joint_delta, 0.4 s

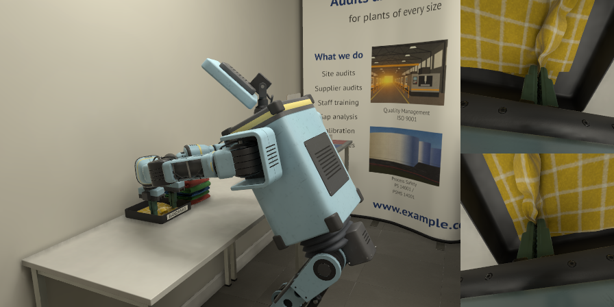R joints 105 7 -88 53 80 -82 -44, 624 -56 27, 1 2 -100, 100 1 1, 3. L joints 107 8 -90 51 86 -79 -48, 634 68 27, 0 -7 -100, -100 1 0, 3. Torso joints 396. Base. Camera -530 1356 616, 50 -85 -19, -87 -50 -4

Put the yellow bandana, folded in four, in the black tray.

R498498503492504498493501 L498495501488504494493501 B500500500
